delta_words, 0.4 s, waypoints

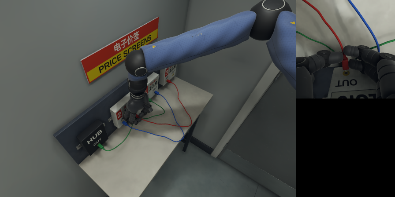R -51 707 496, -3 100 2, -74 -1 -67, 4, tips 0 -16 159, 15 5 160, -15 16 161. Camera 1597, 0 75 67, 100 0 0

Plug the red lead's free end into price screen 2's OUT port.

R left 6 away 5 tipaway 0 close 4t500504498i500497498m500495498
